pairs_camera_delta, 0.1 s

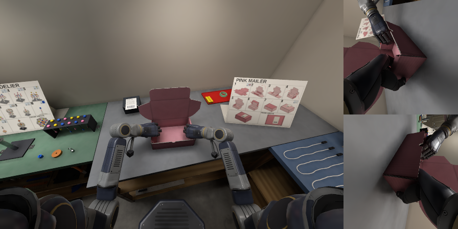R 117 111 719, 0 0 100, -100 3 0, 4, tips 13 37 123, 20 55 125, 4 57 124, -12 58 121, -27 57 109. L -113 116 695, -4 19 98, -100 7 -6, 18, tips 15 -34 123, 21 -67 125, 4 -66 124, -12 -64 122, -28 -66 109. Base. Head 0 47. Camera 1424, 0 -68 -73

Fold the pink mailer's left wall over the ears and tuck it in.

R: position x=+2 y=+3 z=+5 rotation rx=+0.9 ry=-1.7 rz=-0.1 grip=-4 thumb thumb_x=+6 thumb_y=+31 thumb_z=-16 index index_x=+0 index_y=-16 index_z=-7 middle middle_x=+0 middle_y=-5 middle_z=-2 ring ring_x=+0 ring_y=-2 ring_z=-1 little little_x=+0 little_y=+0 little_z=+0 | L: position x=-2 y=+1 z=+4 rotation rx=-0.3 ry=-0.3 rz=+0.0 grip=-17 thumb thumb_x=+2 thumb_y=-11 thumb_z=-3 index index_x=+0 index_y=+12 index_z=-3 middle middle_x=+0 middle_y=+3 middle_z=+0 ring ring_x=+0 ring_y=+1 ring_z=+0 little little_x=+0 little_y=+2 little_z=+0 | base forward=+0 left=+0 turn_left=+0.0 | head pan=-0.1 tilt=+0.0
